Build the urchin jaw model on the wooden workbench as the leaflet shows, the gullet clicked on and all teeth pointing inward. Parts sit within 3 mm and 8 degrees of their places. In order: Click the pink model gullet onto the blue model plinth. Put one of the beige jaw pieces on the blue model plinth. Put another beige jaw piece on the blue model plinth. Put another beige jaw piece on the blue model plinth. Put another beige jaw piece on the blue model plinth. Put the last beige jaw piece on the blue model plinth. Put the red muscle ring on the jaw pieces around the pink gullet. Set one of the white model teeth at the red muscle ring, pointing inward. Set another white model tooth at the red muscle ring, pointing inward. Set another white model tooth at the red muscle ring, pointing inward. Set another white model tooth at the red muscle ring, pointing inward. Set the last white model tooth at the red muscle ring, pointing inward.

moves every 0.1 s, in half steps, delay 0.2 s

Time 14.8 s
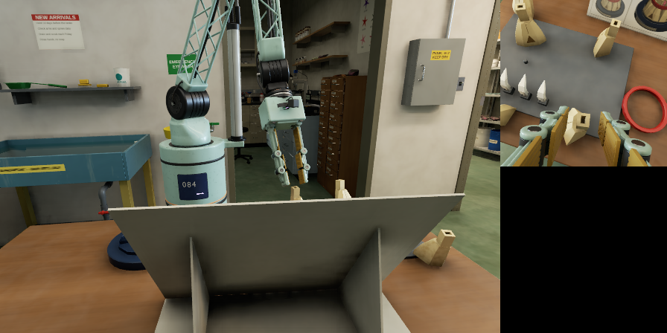C517 R530567441514588455404500471045e497378497

hold
R500500500
R500500500500500500463
R500500500
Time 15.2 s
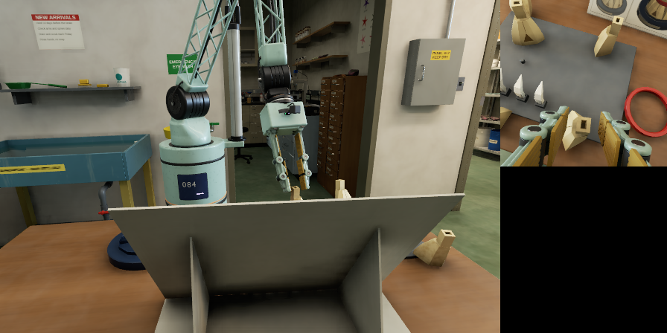C517 R530570440514588455404500471045e499380495

hold
hold
hold
hold
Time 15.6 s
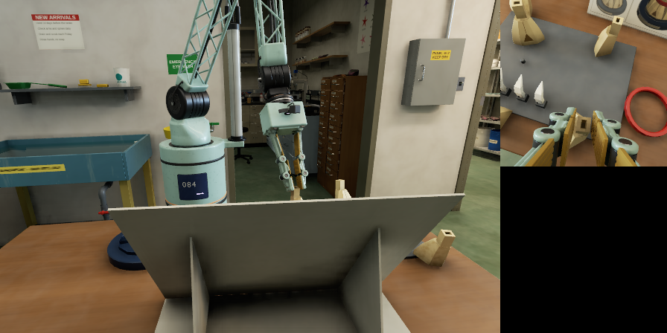C517 R530569440514588455404500471018e499380495

R500498500
R500488500
R500478500
R500474500
R500478500
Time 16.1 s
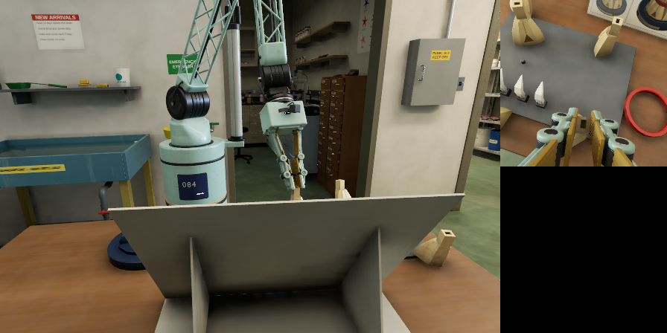C517 R530568440514588455404500471018e498379495

hold
R500496500
hold
hold
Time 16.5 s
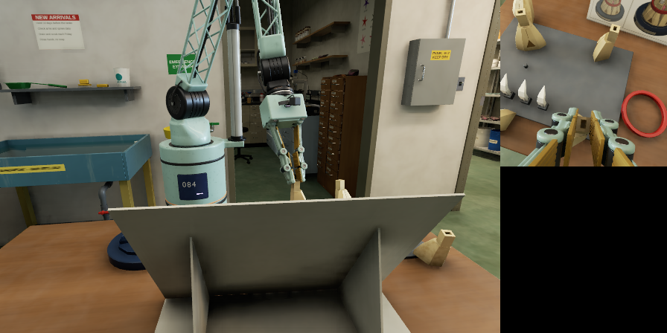C517 R530564440514588455404500471018e494376499

R493484498
R481470495
R444470488504498505500
R412484479508492510500
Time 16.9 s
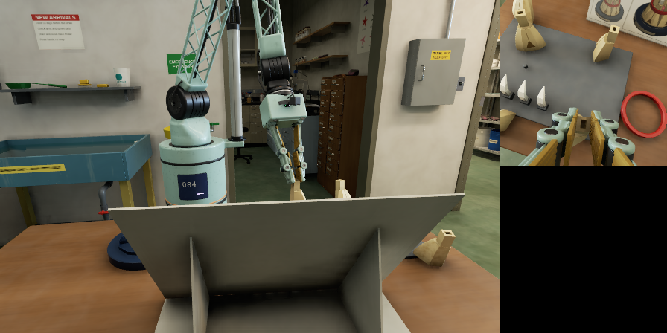C517 R530563440514588455404500471018e493375500

R404494480511482513500
R412498483512472515500
R422502481512470515500
R424504481511468513500
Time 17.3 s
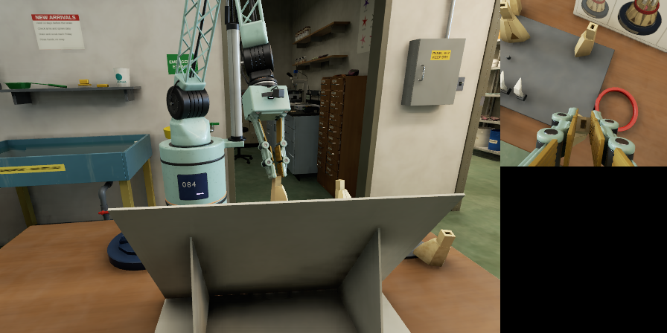C517 R514558436513591461407497463018e477370499

R425504484513468510500
R433504488509472507500
R442508488508474503500
R447512491505476502500
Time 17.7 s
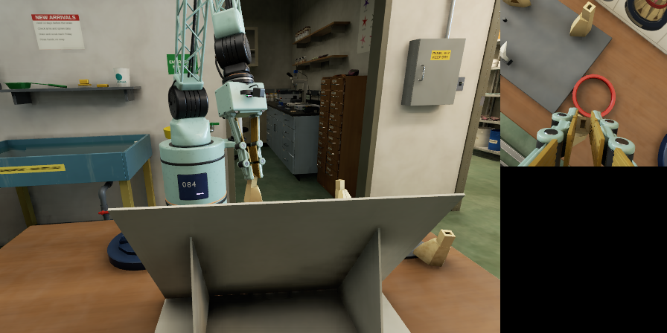C517 R497557432514595474420495440018e463367495

R444508490504476500500
R438502490506472500500
R432500486506468498500
R430502485505466496500
